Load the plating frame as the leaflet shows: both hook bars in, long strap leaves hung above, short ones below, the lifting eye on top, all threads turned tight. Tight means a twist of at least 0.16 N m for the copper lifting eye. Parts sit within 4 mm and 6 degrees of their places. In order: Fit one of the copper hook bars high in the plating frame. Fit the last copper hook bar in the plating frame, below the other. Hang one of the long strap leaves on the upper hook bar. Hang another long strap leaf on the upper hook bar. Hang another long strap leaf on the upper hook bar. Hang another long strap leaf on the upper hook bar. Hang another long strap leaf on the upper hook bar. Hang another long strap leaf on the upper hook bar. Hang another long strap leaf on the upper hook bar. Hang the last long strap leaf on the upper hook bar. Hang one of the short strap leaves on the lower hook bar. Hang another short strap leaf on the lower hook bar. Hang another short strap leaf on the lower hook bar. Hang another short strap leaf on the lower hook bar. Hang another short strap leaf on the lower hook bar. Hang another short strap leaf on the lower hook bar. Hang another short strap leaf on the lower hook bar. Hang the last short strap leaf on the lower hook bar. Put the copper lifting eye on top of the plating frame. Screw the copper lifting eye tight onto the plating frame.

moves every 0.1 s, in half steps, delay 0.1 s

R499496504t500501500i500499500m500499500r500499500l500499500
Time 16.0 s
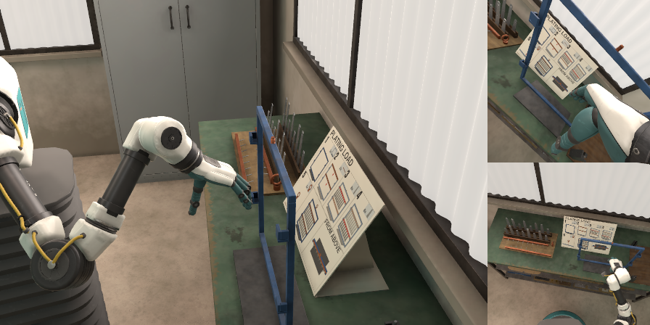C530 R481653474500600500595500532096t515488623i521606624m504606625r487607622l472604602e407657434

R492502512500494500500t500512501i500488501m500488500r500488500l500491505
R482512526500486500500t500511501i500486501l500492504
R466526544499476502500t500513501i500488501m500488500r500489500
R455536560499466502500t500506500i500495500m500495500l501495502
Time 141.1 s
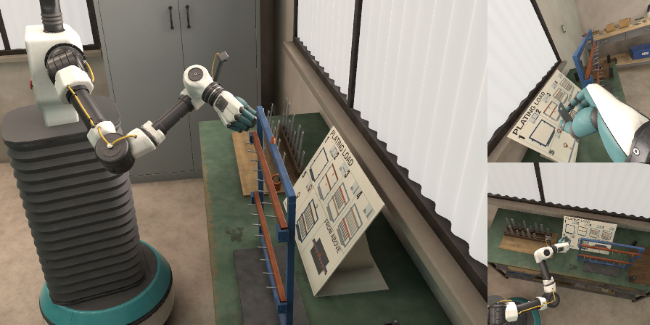C530 R508644561583555507509498400008t516530625i516563625m506544567r490541560l478540554e403663557

hold
hold
hold
hold
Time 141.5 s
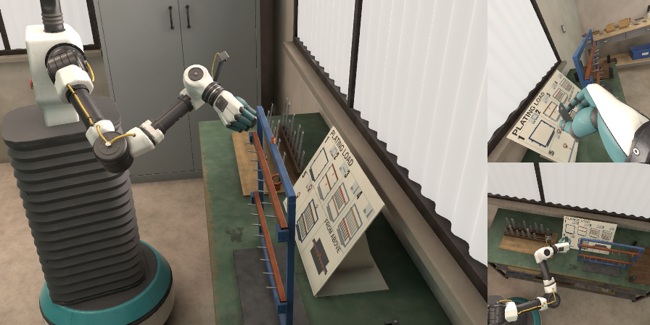C530 R508644561583555507509498400008t516530625i516563625m506544567r490541560l478540554e403661556

B495498500
B486495500
B475491500
R489492495501500498500 B465487500
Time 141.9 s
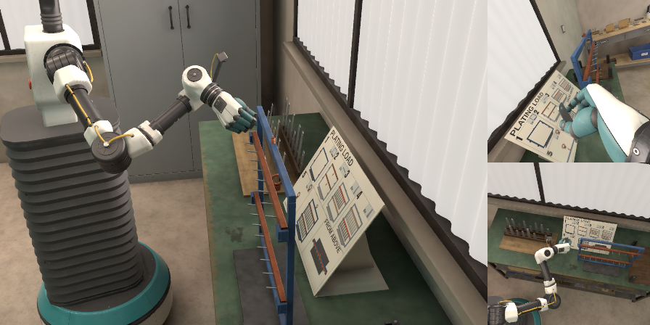C530 R506644559583555506509498400008t516530625i516563625m506544567r490541560l478540554e401661554

B458484500
B454483500
B452482500
B454482500
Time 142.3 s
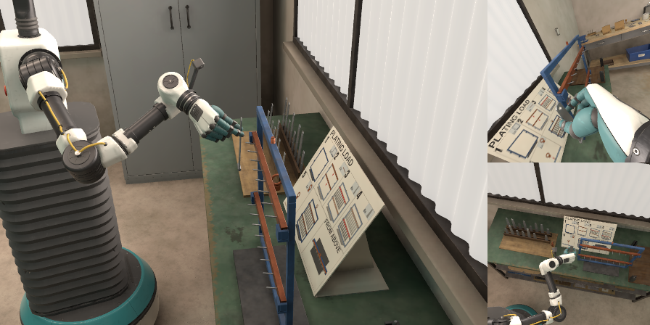C530 R490644545584555507509498400008t516530625i516563625m506544567r490541560l478540554e386660541

B458484500
Rt500506498 B465487500
B474491500
B484494500
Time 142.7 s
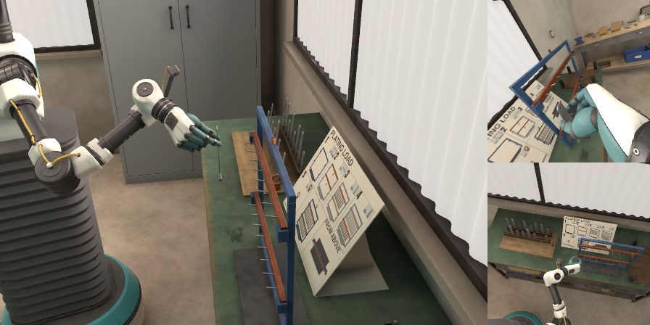C530 R476643533584554507509498400008t516530625i516563625m506544567r490541560l478540554e373661529

hold
hold
hold
hold
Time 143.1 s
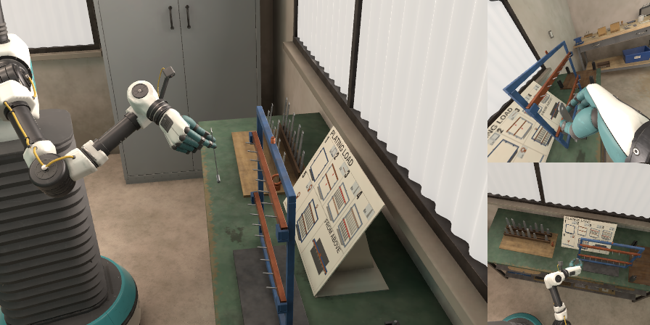C530 R475644532583555507509498400008t515530624i516563625m506544567r490541560l478540554e370661527

hold
hold
hold
hold
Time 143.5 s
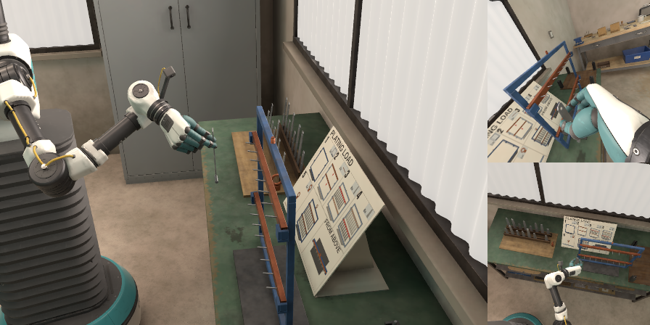C530 R474644532584555507509498400008t515530624i516563625m506544567r490541560l478540554e369661526

hold
R516496490
R537498474
R559500457
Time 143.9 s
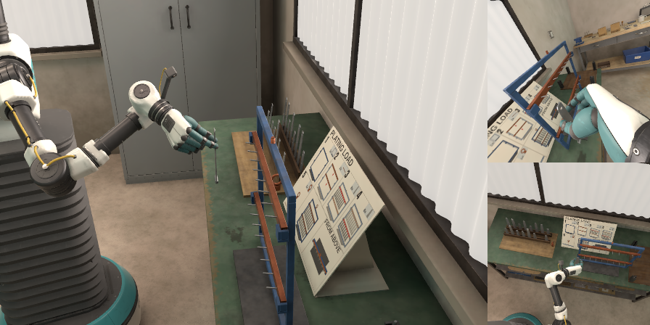C530 R476644530583555507509498400008t515530624i516563625m506544567r490541560l478540554e370661527

R568502454
R565502465
R555504483501500498500
R534502498
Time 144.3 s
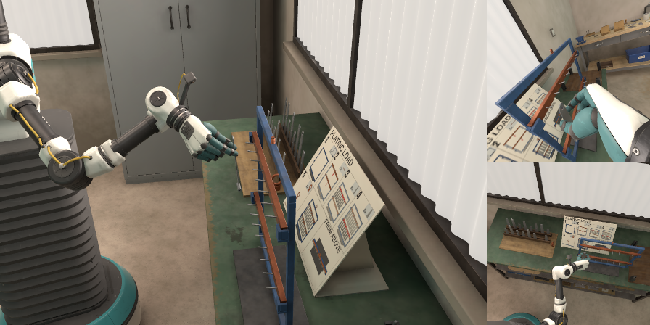C530 R490645522583555507509499400008t515530624i516563625m506544567r490541560l478540554e378663536

R514498502
hold
hold
R498496501
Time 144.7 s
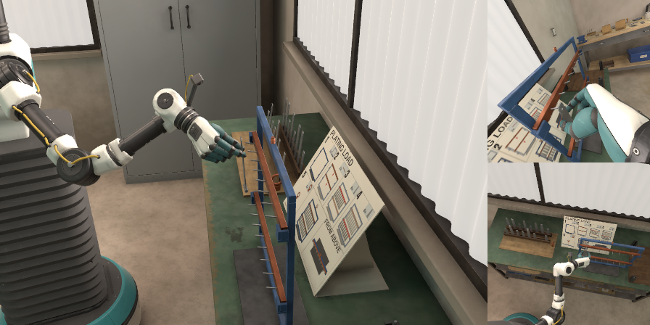C530 R493646522584554507509499400008t515530624i516563625m506544567r490541560l478540554e382664541

hold
hold
hold
hold
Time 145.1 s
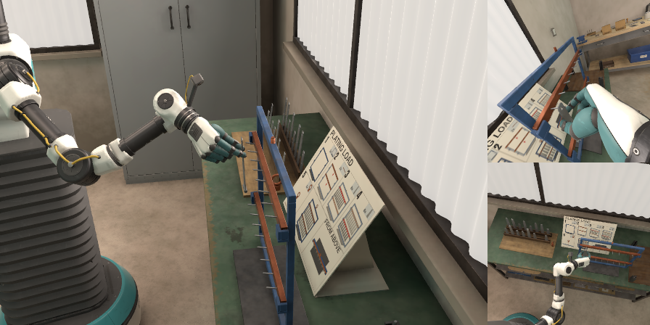C530 R493646522584554507509499400008t515530624i516563625m506544567r490541560l478540554e382664541

hold
hold
R496494501
hold
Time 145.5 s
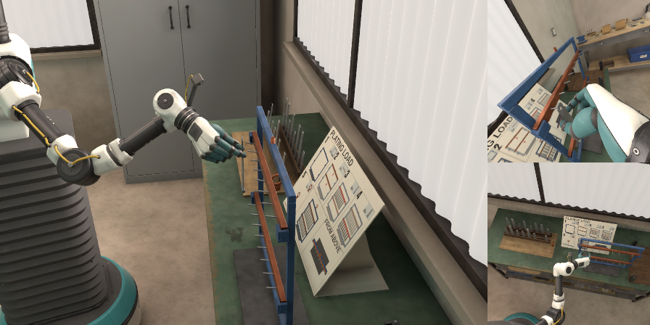C530 R493646522584554507509499400008t515530624i516563625m506544567r490541560l478540554e382664541

hold
R496496501
hold
hold
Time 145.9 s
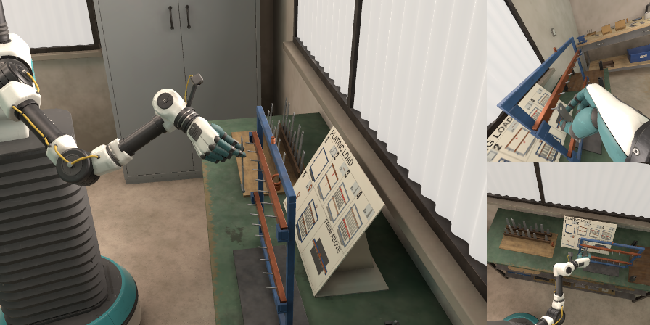C530 R493646522584554507509499400008t515530624i516563625m506544567r490541560l478540554e382664541

R504496501500498500500
R511496503
R515498505
R515498505
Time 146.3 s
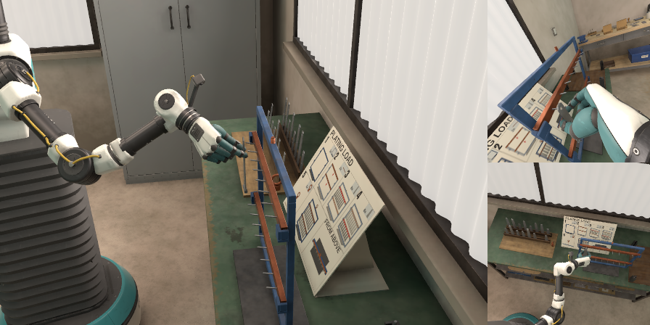C530 R495646522583555508510499401008t515530624i516563625m506544567r490541560l478540554e383664542

R514500502
R511500503
R506498502
hold
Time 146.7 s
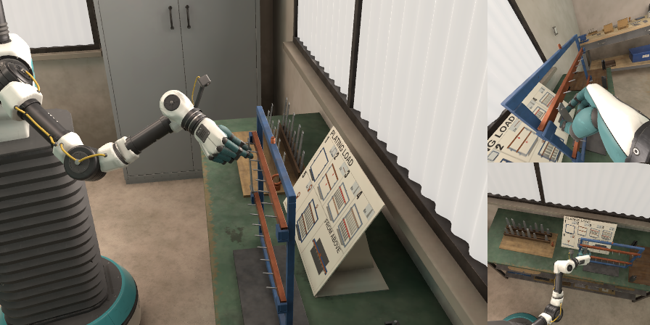C530 R498647523583555508510499401008t515530624i516563625m506544567r490541560l478540554e386664546

hold
hold
R508500502
R515504505
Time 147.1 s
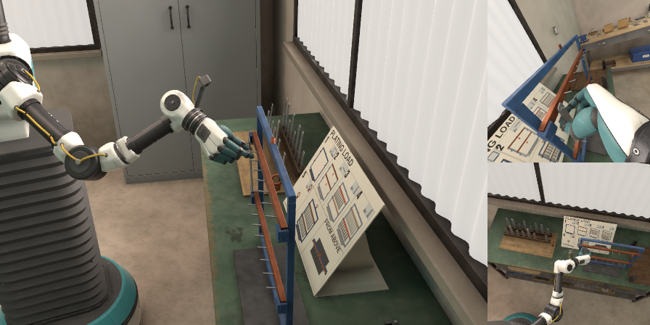C530 R498647522584554508510499401008t515530624i516563625m506544567r490541560l478540554e386664546

R513502504
hold
hold
R496496501
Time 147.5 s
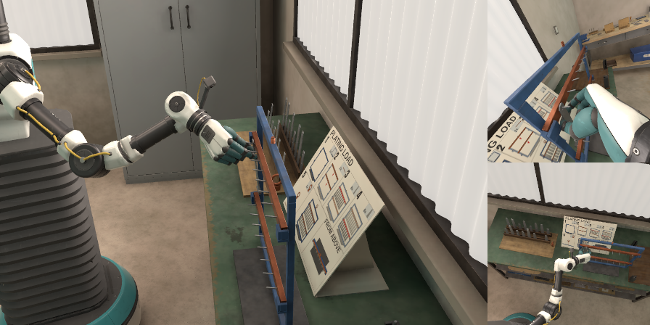C530 R501648523583554508510499401008t515530624i516563625m506544567r490541560l478540554e388663549

Rt502506499i500495499
hold
hold
hold
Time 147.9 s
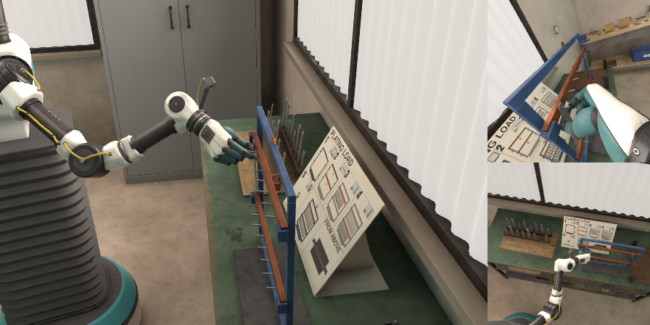C530 R501648523584554508510499401008t516530624i515563626m506544567r490541560l478540554e388664549

Rt501504499i501496499
Rt500501500i500499500
Rt500499500i500501500
Rt500497500i500503500
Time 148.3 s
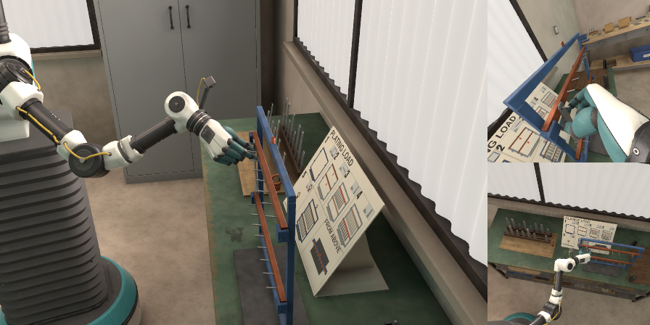C530 R501648523584554508510499401009t516530625i515564626m506544567r490541560l478540554e388664549

Rt500495500i500505500
Rt500493500i500506500m500500502r500500502l500500502
Ri500503500l500499504
Rt500495500m500500502
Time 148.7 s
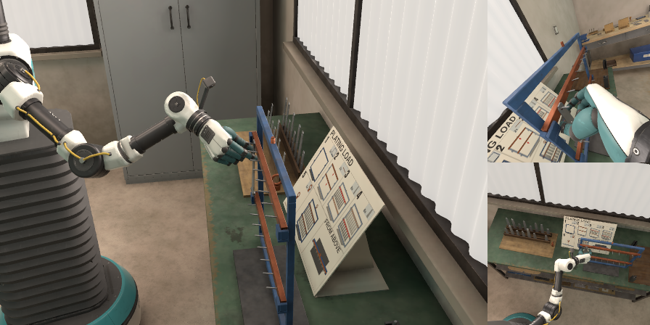C530 R500648523584554508510499401017t515525624i515570626m506544568r490541561l478540555e388663549

R493494502m500500502r500500502l501499503
R477492499m500500502
R455490497m500500502r500500502
R434488499t500501500m500500502r500500502l500500501
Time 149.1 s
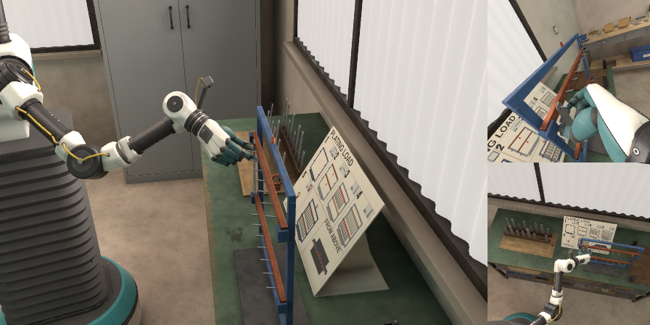C530 R499648523583554508510499401020t515522624i515570626m506544570r490541563l479539559e387664548

R426492509499500502500t500502500m500500502
R444504542498500506500t500503500m500500502r500500502
R469520576500500508500m500500502r500499501
R487534605499500510500m500500502
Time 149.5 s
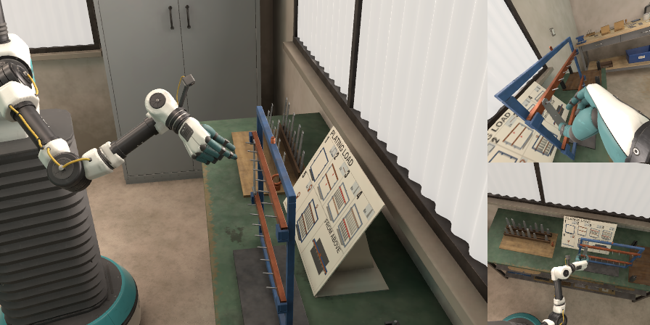C530 R486648526583556507510498400018t515524624i515570626m506544573r490541565l479539560e377665537

R493540615499500510500
R492540617499500510500
R489538614499500510500
R488538611499500510500
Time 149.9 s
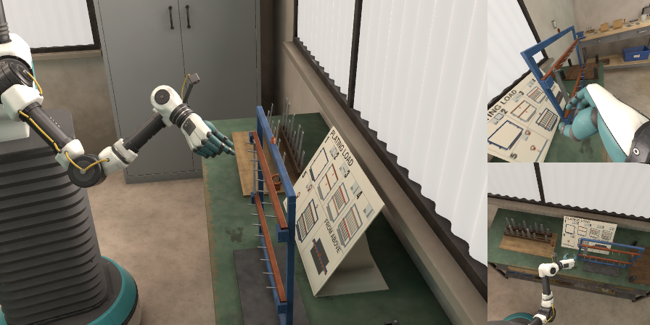C530 R485656548579562507510498400017t515524624i515570626m506544574r490540566l479539560e381676557

R488538611499500510500
R489540614499500510500
R491538614499500510500
R489540614499500510500
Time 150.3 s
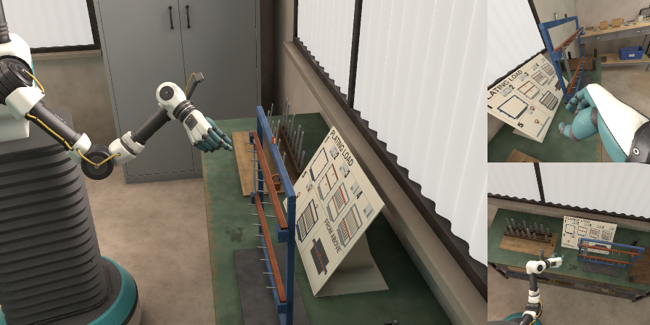C530 R483665570574567506509498400017t515524624i515570626m506544574r490540566l479539560e382682580

R490538612499500510500
R490538610499500510500
R489536605499500510500
R491530585500500508500
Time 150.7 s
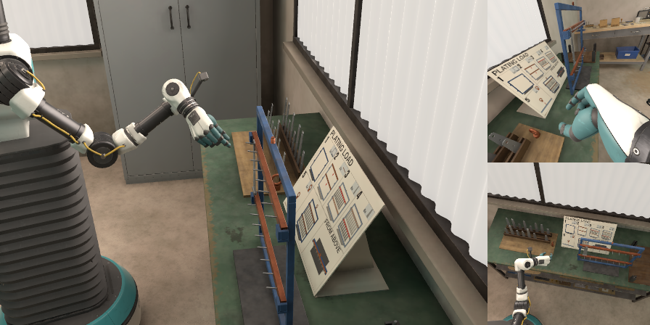C530 R481673592569572505509498400017t515524624i515570626m506544574r490540566l479539560e379683601

R492518560
R495508532499500502500
hold
hold
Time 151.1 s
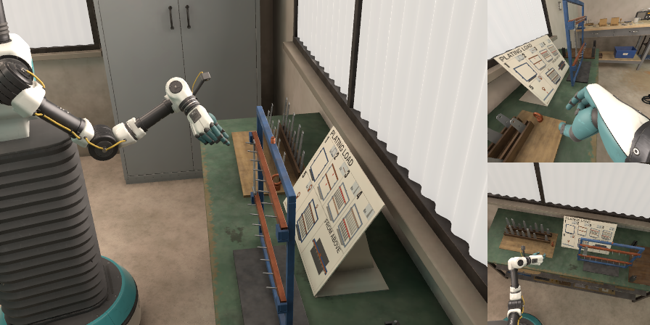C530 R480677602567574505509498400017t515524624i515570626m506544574r490540566l479539560e377681611

hold
hold
hold
B504500500
B511501500
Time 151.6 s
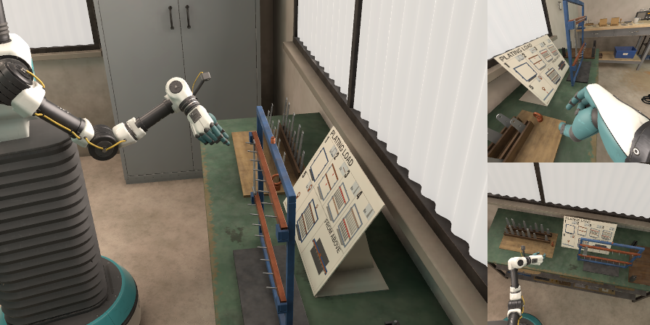C530 R480677602567574505509498400017t515524624i515570626m506544574r490540566l479539560e377681611

B519503500
B527504500
B534504500
B539505500
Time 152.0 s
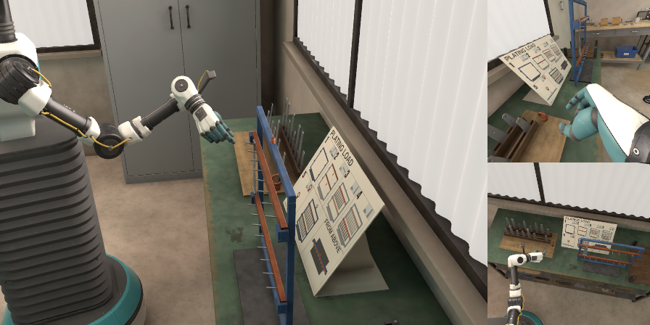C530 R486677605567574505509498400017t515524624i515570626m506544574r490540566l479539560e383681614

B543506500
B546506500
B546506500
B546506500
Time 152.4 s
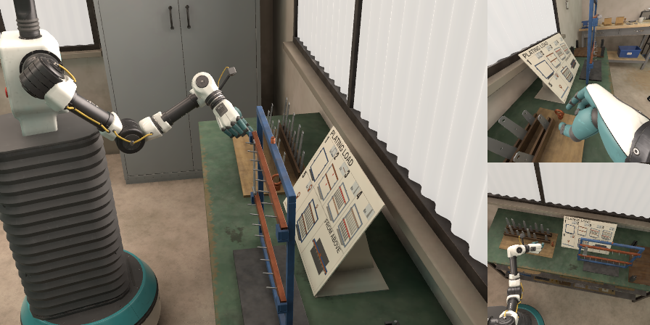C530 R503677614567574505509498400017t515524624i515570626m506544574r490540566l479539560e399681623

B545505500
B541505500
B536505501
B530504501
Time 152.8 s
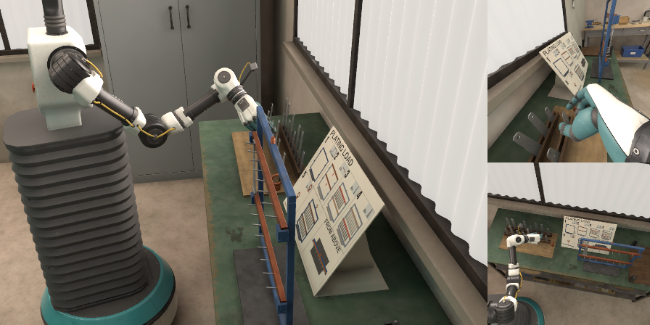C530 R520677623567575505509498400017t515524624i515570626m506544574r490540566l479539560e416681631

B524503500
B516502500
B508501500
hold
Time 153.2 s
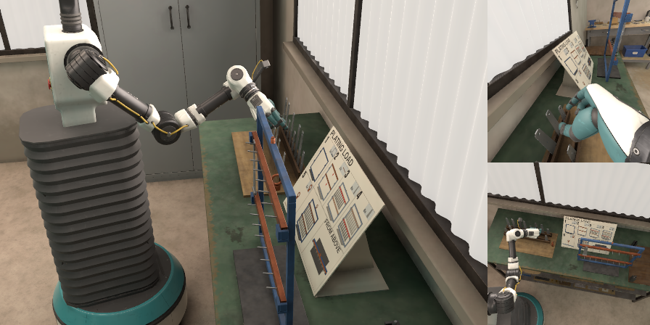C530 R529677628567574505509498400017t515524624i515570626m506544574r490540566l479539560e425681636

hold
hold
hold
R511516497t500498500i500501499
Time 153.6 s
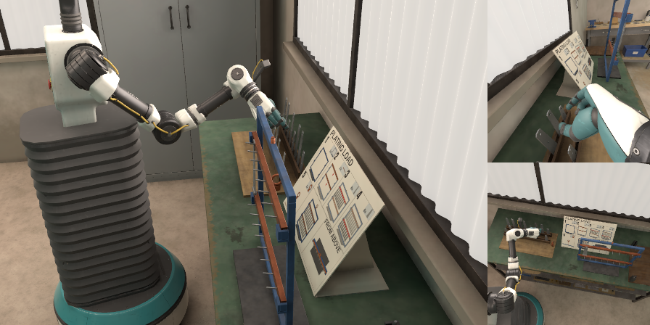C530 R529677628567574505509498400017t515524624i515570626m506544574r490540566l479539560e426681637

R524536490t500496500i500503499
R539554489
R548560493
R546554499
